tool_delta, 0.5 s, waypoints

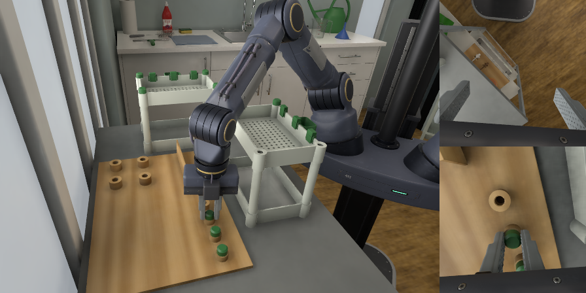R -4 471 485, 0 100 0, 100 0 6, 20. L 466 214 457, 0 100 0, 88 0 -48, 110. Base. Camera 506, 2 52 85, 100 -4 0

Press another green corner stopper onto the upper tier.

R523497383500500503480 L500500500500500500500 B500500500
